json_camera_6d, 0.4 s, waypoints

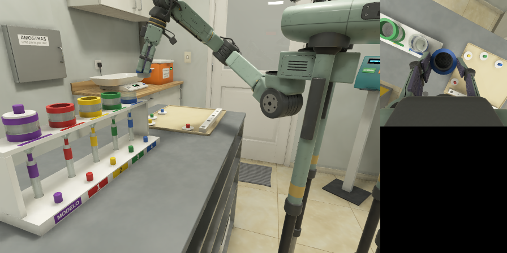R -172 -225 837, -34 90 27, -9 -32 94, 57. Base. Camera 343, 2 -95 -32
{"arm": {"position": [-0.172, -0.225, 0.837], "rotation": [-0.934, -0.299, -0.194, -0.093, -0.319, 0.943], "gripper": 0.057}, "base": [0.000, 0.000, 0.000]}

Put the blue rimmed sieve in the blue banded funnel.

{"arm": {"position": [-0.208, -0.184, 0.766], "rotation": [-0.916, -0.265, -0.302, -0.213, -0.317, 0.924], "gripper": 0.051}, "base": [0.000, 0.000, 0.000]}
